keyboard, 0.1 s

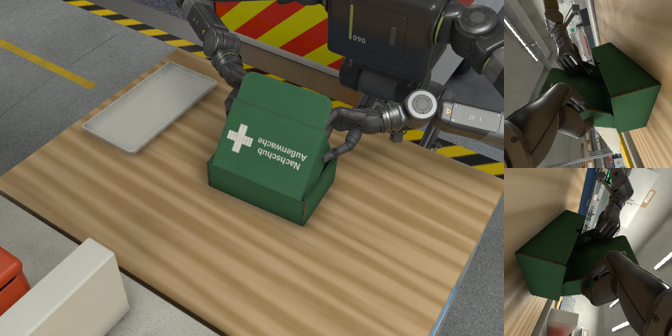R -38 829 975, -32 33 -89, 91 -16 -38, 0, tips 14 35 123, 20 46 124, 4 49 124, -13 52 121, -26 55 109. L 142 827 871, -62 32 -71, 78 16 -61, 0, tips 12 -36 123, 21 -47 124, 5 -50 124, -12 -52 123, -26 -56 109. Base. Camera 953, 0 71 71, 100 0 0

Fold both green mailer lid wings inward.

L> thumb 1 1 0 little -1 -1 1
